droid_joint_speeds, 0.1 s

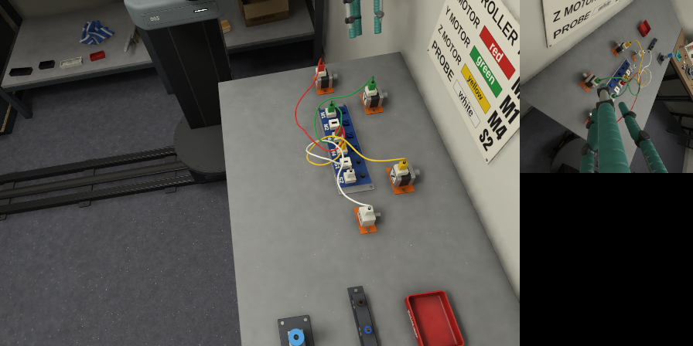R joints -43 -43 31 96 -64 70 3, 380 494 186, 61 0 -79, 79 1 61, 52. Torso joints 776. Camera 1068 222 774, -51 -3 -86, 13 99 -11

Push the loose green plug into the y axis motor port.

[0.01, -0.13, -0.24, 0.22, 0.01, 0.09, 0.03, 0.53, 0.000]
